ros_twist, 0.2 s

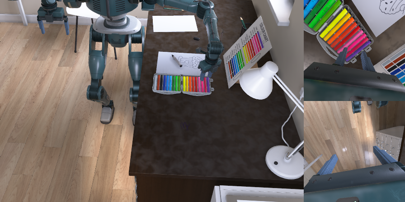R 400 -221 1064, -1 -1 -100, 0 100 -1, 110. L 409 540 822, -13 -9 -99, -58 81 0, 42. Base. Camera 1757 321 1937, -72 -4 -70, -6 100 1

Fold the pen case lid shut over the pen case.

right_twist: {linear: {x: 0.000, y: 0.000, z: 0.000}, angular: {x: 0.00, y: 0.00, z: 0.00}}
right_gripper: {position: 0.110}
left_twist: {linear: {x: 0.032, y: 0.046, z: 0.012}, angular: {x: -0.17, y: 0.16, z: 1.11}}
left_gripper: {position: 0.042}
cmd_vel: {linear: {x: 0.000, y: 0.000}, angular: {z: 0.00}}
